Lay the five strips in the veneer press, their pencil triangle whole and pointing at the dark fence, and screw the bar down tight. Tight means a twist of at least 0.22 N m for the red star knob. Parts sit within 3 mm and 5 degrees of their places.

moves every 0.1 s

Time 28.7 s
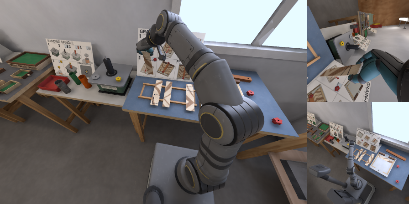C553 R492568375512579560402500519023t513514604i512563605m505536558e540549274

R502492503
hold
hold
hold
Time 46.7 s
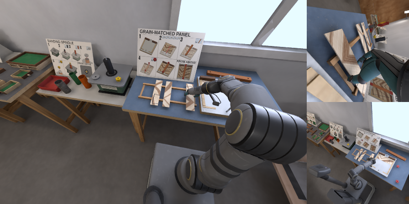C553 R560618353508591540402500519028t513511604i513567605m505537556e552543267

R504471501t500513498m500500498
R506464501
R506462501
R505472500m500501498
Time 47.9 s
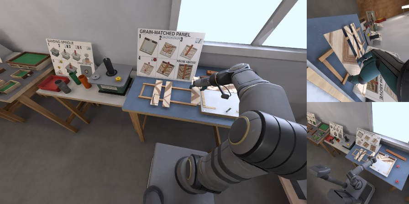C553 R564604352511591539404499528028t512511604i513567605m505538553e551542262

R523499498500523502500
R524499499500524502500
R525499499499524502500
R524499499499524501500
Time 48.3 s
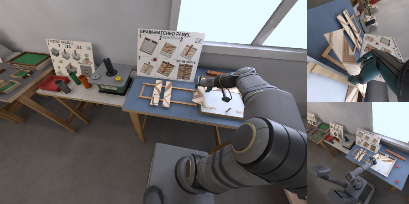C553 R572604352519592535415497553028t512511604i513567605m505538553e551542258

R524499499500523501500
R524499500500523501500
R524499500500524502500
R524499501500524502500
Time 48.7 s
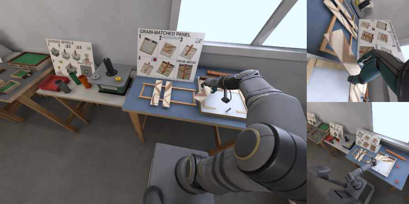C553 R579603352525592529430496571028t512511604i513567605m505538553e550541256

R524500501500524501500
R524499502500523501500
R524499503500523501500t502513499
R524499504500524502500
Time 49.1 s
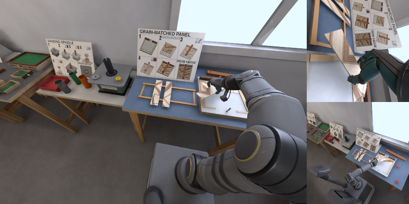C553 R588603352530593521455495589029t513511604i513566605m505538553e550541255

R524499504500524502500
R524499505500524501500
R524499505500523501500
R525499506500523501500
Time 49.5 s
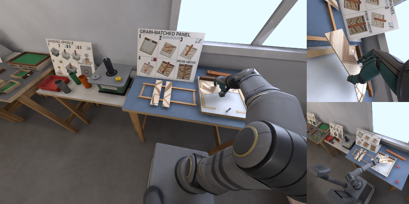C553 R596603353533594511480495598029t513511605i513566605m505538553e550541257

R524499506500523501500
R524501506500523501500
R523505505500523501500
R520514504500520501500
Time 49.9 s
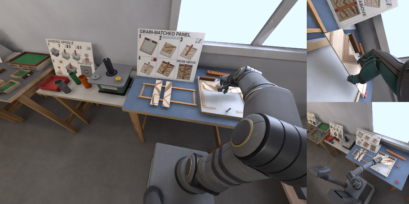C553 R604604354533594502506495600029t513511605i513566605m505538553e551542261

R517522503500516501500
R511523502500510501500
R506519501
R502512500
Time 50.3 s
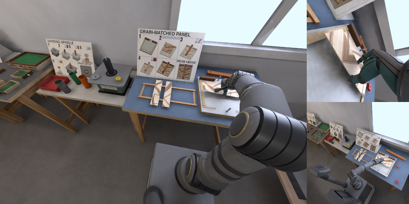C553 R607611355532595499518495598029t513511605i513566605m505538553e553543265

R500506499500501500500
R500502500t500513498
hold
hold
hold
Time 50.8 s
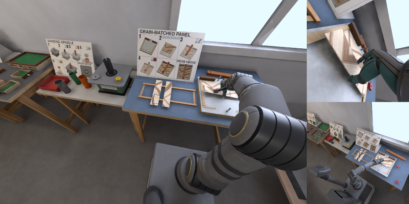C553 R607612355532595498518495598029t513511604i513566605m505538553e553543265

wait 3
R501503500
R502507500
R503508500
R503507500
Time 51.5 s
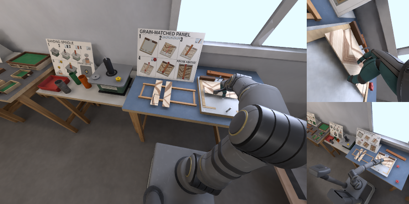C553 R608614355533595498518495598029t513511604i513566605m505538553e553543266

R504504500
R504502500t500510499i501490499
Rt500503500i500497500
R502500500t500499500i500501500
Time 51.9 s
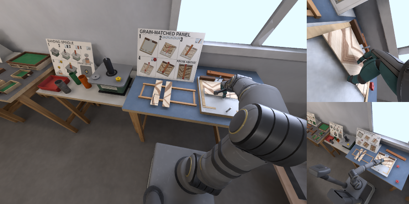C553 R609615355533595498518495598030t513510605i513567606m505538553e554543267

Rt500499500i500501500
Rt500498500i500502500
Rt500498500i500502500
Rt500495500i500505500m500500501
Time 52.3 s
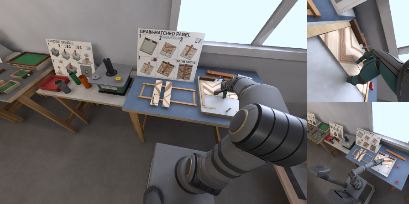C553 R609615355533595498518495598033t513508605i513569606m505538553e554543267

Rt500496500m500499505
Rm500498506
Rt500499500m500499506
R500500501501499500500m500500505
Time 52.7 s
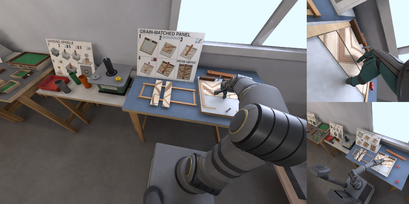C553 R609615355533595498518495598037t513505605i513573605m505536559e554543267

R500499504504499499500
R500498507507500499500
R501498509509500499500m500500501
R501498509509500498500t500501500
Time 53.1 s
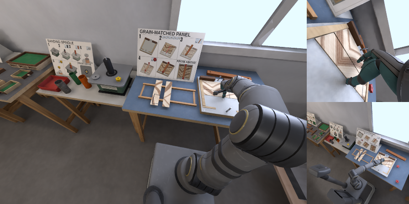C553 R609614357533594506518488598038t513504605i513573605m505537562e554543266

R501498507507500499500t500501500
R500499504504500499500
Rt500502500
hold
Rt501502500
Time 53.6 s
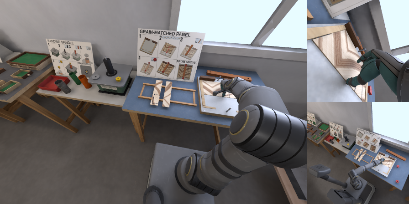C553 R609614358535593510517483597038t512505604i513573605m505536562e554543266

hold
R500494499500501501500t501502500i500498500
R500483496501503501500t501506500i500494500m500500499
R499471495503508503500t501511500i500489500m500500497
R497462495505513505500t500499500i500501500m500500501
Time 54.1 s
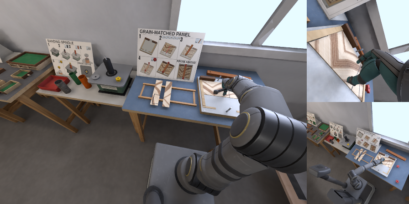C553 R609618356534594510520483596032t513508604i513570606m505537562e552549263

R492463498507518507500t500497500m500500501
R483471500507521507500m500500502
R473483503507523507500
R466492504507523506500t500499500
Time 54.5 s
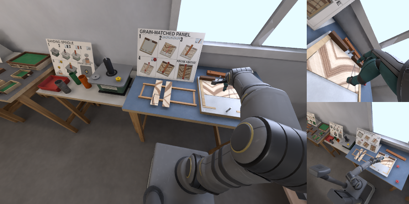C553 R604600357528595510542478588034t513507604i513572606m505536562e550542259

R461496506508523506500
R460498506508524505500
R459499506508524505500
R458500506508524506500
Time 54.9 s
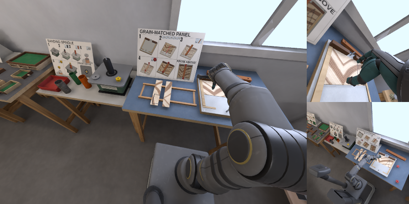C553 R590599358525596511565475572035t513507604i513572606m505536562e548541258

R458500506508523506500
R457501505508523506500
R456501503508522506500
R455501499508522507500
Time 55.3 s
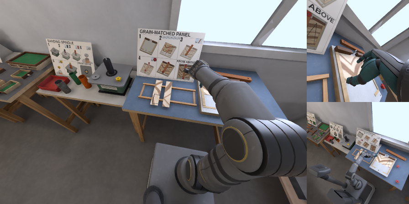C553 R576599360522597514583474550035t513507604i513572606m505536562e547542262

R453501494508521507500
R451501489508520508500
R449502483509519508500
R448502478509518509500
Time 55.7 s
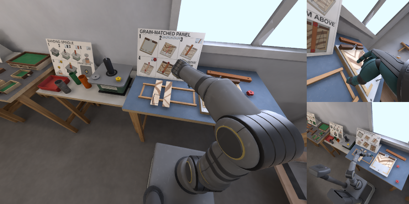C553 R560599357517597519594478527035t513507604i513572606m505536562e545542264

R446502473510517509500
R444501468510516509500
R444503466510515509500
R446505466510515510500
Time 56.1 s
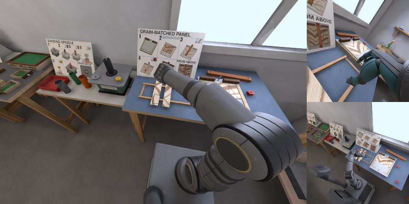C553 R541600348512595528599486506035t513507604i513572606m505536562e543542261

R450510469509514509500
R457516474508514508500
R465524481506513507500
R473530487505512506500
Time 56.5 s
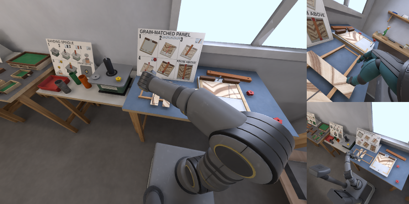C553 R523607340509593536599495489035t513507604i513572606m505536562e538545264

R481531493504509505500
R490526496
R496518499
hold
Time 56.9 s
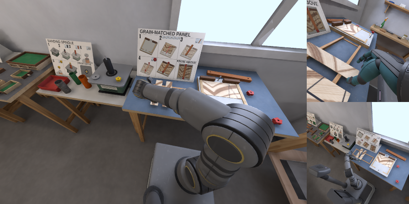C553 R518616339508592539598500481035t513507604i513572606m505536562e536546268

hold
R501501500
hold
hold
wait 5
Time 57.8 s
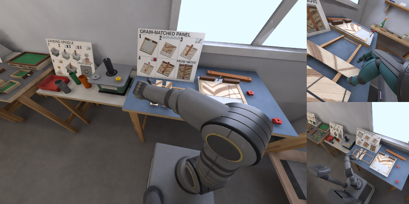C553 R518617338508592539598500481035t513507604i513572606m505536562e536546269

R501505500
R501510499
R501513499499500500500
R501512499
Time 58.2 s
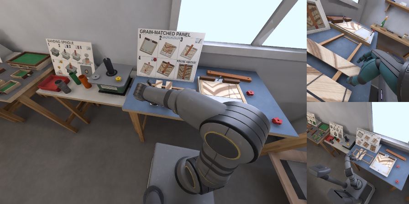C553 R518620338508592538598500481035t513507604i513572606m505536562e536546269

R501509499
R501506500
hold
hold
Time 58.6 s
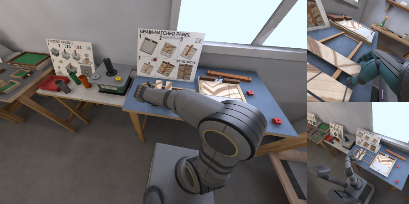C553 R518623338508592538598500481035t513507604i513572606m505536562e536547271

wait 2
Rt500505500i500496500m500500499
Rt500502500i500498500m500501500
Rt500502500m500501500
Rt500504500i500496500m500500499
Rt500501500i500499500m500499500
Rt500504500i500496500m500499499
Rt500499500i500501500m500500501
Rt500504500i500496500
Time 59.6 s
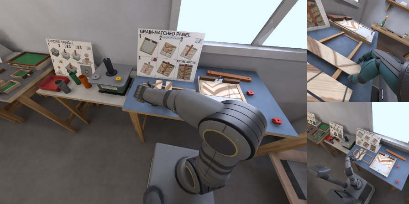C553 R518623338508592538598500481028t513512605i513567606m505537562e536547271

Ri500496500m500501500
Rt500502500i500498500m500500501
Rt500501500i500498500
Rt500504499i500496499m500500498
Rm500500497
Rt500505499i500495499
Ri500496500m500500497
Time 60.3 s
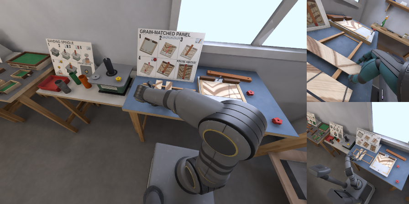C553 R518623338508592538598500481025t513513604i513564605m505537560e536547271

hold
Rt500504500
R501495501
R501486501
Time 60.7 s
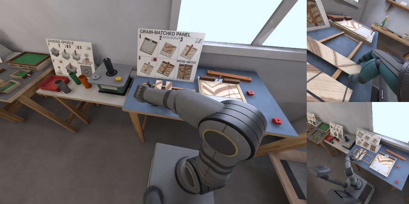C553 R518622338508592538598500481025t513513604i513565605m505537558e536547270

R501473503501500500500
R502461506502500500500
R503451511503500500500
R504445517504500500500
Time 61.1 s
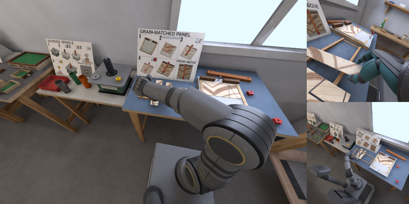C553 R518611340508591540598500481025t513513604i513565605m505537558e537546267

R506443525506500499500
R507442531507500499500
R509444538508500498500
R509447543508500498500
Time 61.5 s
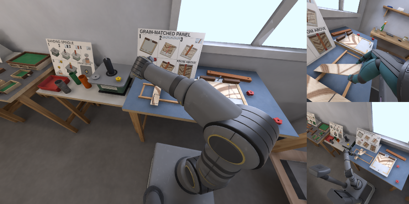C553 R520592349509588546598500481025t513513604i512565605m505537558e537546268

R511451548508500498500
R511454551509500498500
R510455547509500498500
R508452537509500498500
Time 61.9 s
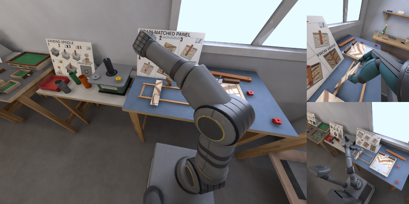C553 R523576365510584553598500481025t513514604i513564605m505537558e535549278

R506458524508500498500
R504472513
hold
hold
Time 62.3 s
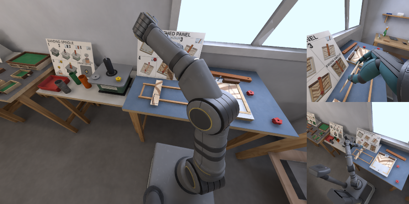C553 R525566371512580558598500480024t513514604i513564606m505537558e533552283

hold
hold
R505499500t500505499i501495499m500500499
R510498499
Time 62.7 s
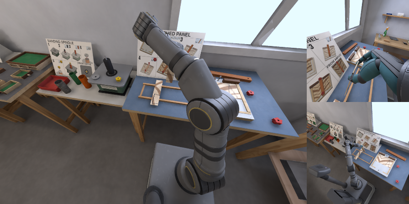C553 R525565371512580559598500481024t513514604i513564605m505537558e533551283

R519496498497498499500
R526495498494495497500
R534493497489491495500
R541492496486488493500
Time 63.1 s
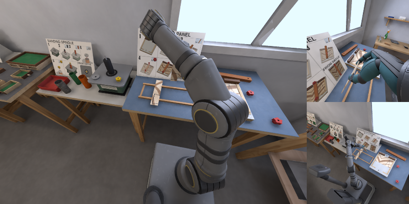C553 R532564371511583555599496485023t512514604i513563605m505537557e536550280

R549491495483486492500
R554490494482485491500
R557490494483484491500
R557491493483484491500
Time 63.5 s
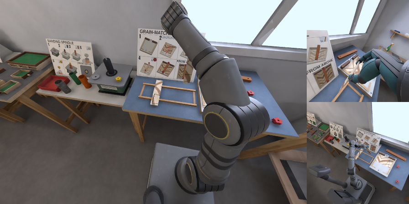C553 R551558367511591540599485505023t512515604i513563605m505537557e544545274

R556492492484483491500
R554494490484483491500
R552495489484483491500
R551496489484483491500
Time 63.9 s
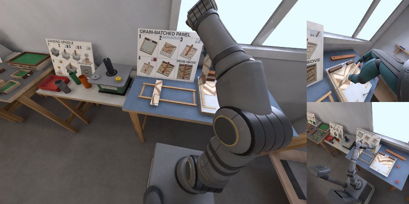C553 R569556363515596525594478527022t512515604i513563605m505537557e547543268

R549498488485482491500
R547499487485481491500
R546501486486481492500
R544502485486481492500
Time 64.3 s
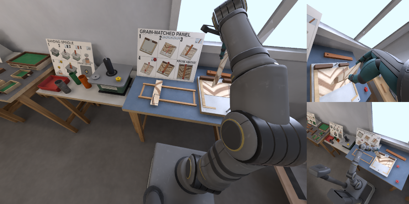C553 R585556359521597512583476550022t512515604i513563605m505537557e548542264

R543503485487480492500
R541504484487480492500
R540505483487480493500
R539506482487480493500
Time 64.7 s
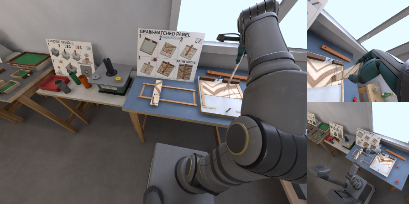C553 R599557354528596502568479570022t512515604i513563605m505537557e549542260

R537507482487479493500
R537508481487479493500
R536508481487479493500t502504500i500496500
R536508481487479494500
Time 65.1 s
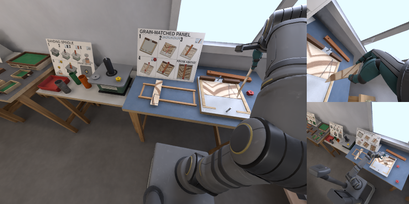C553 R611560347535594496548486587023t513515604i513564605m505537557e550542259

R534508483487479494500
R531507484488479494500
R526506487490482494500
R521505489492486495500t499505500
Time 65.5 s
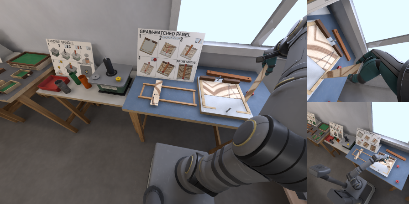C553 R622562341543590492525496597024t514514604i513564605m505537557e552542260

R516503492495491497500
R512502494
hold
R504501498
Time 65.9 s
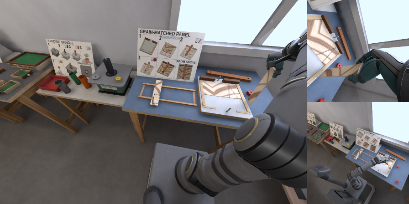C553 R626563339546588492518500598025t513513605i513564606m505537557e553542260

hold
hold
hold
hold
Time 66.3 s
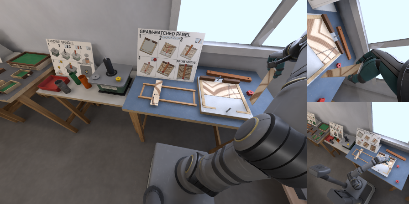C553 R626563339546588492518500598025t513513605i513564606m505537557e553542260

hold
hold
R489506503
R478511506499500499500
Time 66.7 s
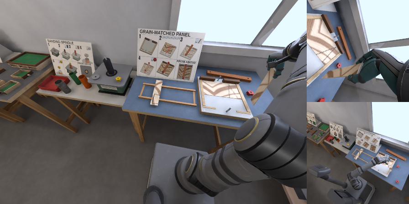C553 R626564339546589492518500598025t513513605i513564606m505537557e553542260

R464513509499500500500
R454512510
R446512511500500502500
R442515511
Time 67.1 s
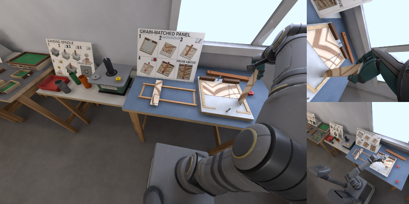C553 R615567341546588491518501598025t513513605i513564606m505537557e548541255

R441521511501500503500
R443528510501500503500
R447536509501500504500
R453544507500500504500
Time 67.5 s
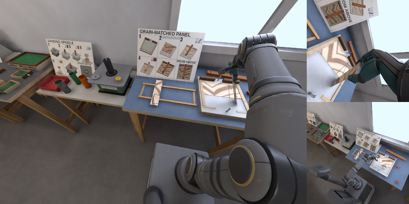C553 R593576345543590492518500598025t513513605i513564606m505537557e545541249

R464552505500500504500
R475558503500500504500
R487563502500500504500
R495563501501500504500
